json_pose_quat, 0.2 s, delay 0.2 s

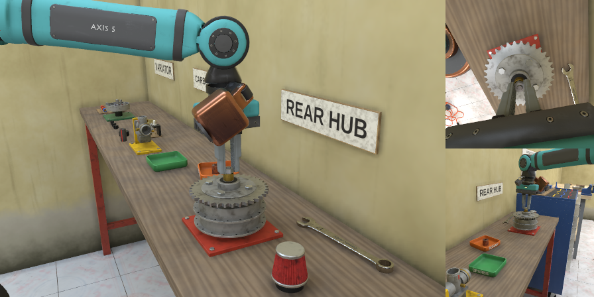R 613 -167 132, 1 0 -100, 100 7 0, 16. Camera 421 -840 385, 25 92 -30, 96 -27 -3
{"arm": {"position": [0.613, -0.167, 0.132], "rotation": [0.002, 0.680, 0.733, 0.001], "gripper": 0.016}}

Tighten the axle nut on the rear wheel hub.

{"arm": {"position": [0.612, -0.167, 0.133], "rotation": [0.000, 0.951, 0.308, 0.003], "gripper": 0.000}}
